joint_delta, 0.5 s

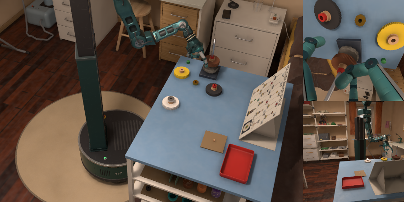R joints -4 11 100 -40 -78 -110, 534 -43 153, 30 -2 -95, -43 89 -15, 95, tips 0 -71 152, -18 -11 99, -65 38 153. Torso joints 763. Base. Camera 2 -1736 1545, 10 70 -70, 99 -14 1

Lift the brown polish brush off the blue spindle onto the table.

R429465548492473510500i500500500m499500500 B500500500
